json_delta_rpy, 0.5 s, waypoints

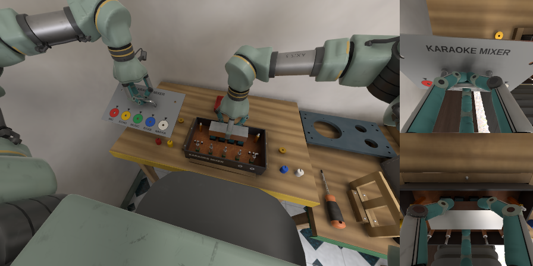R 470 4 73, 0 0 -100, -49 -87 0, 56, tips 0 -35 146, 29 15 146, -36 20 146. L 441 325 161, 0 0 -100, 50 -87 0, 0, tips 0 7 146, 5 -2 146, -6 -3 145. Base. Camera 99 22 494, 59 16 -79, 25 -97 0

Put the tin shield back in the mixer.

{"right": {"position": {"x": -3.9, "y": -1.4, "z": -17.0}, "rotation": {"roll": 0.4, "pitch": -4.4, "yaw": -0.9}, "grip": 0.29, "thumb": {"thumb_x": 0.0, "thumb_y": 3.9, "thumb_z": -0.9}, "index": {"index_x": -6.8, "index_y": -0.3, "index_z": -1.6}, "middle": {"middle_x": 11.6, "middle_y": -7.5, "middle_z": -3.2}}, "left": {"position": {"x": 0.2, "y": -0.4, "z": 1.3}, "rotation": {"roll": 0.1, "pitch": 0.0, "yaw": 0.0}, "grip": 0.07, "thumb": {"thumb_x": 0.0, "thumb_y": -15.8, "thumb_z": -9.8}, "index": {"index_x": -19.7, "index_y": 10.7, "index_z": -15.0}, "middle": {"middle_x": 18.9, "middle_y": 10.1, "middle_z": -14.0}}}
